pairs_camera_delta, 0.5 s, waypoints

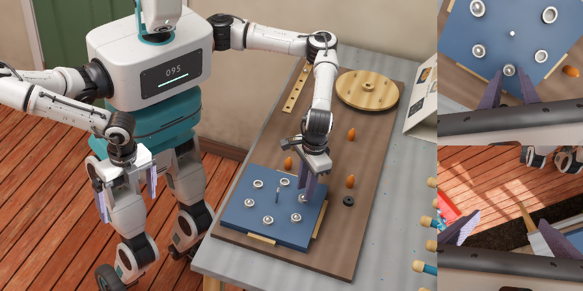R -229 150 1485, -4 73 68, 79 -40 47, 128. L 247 128 1680, -4 73 68, -37 -64 67, 32. Base. Camera 1312, 4 -73 -68

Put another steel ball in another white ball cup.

R: position x=+1 y=+0 z=+0 | L: position x=+11 y=-90 z=+53 rotation rx=+0.0 ry=+0.6 rz=+0.3 | base forward=+0 left=+0 turn_left=+0.0
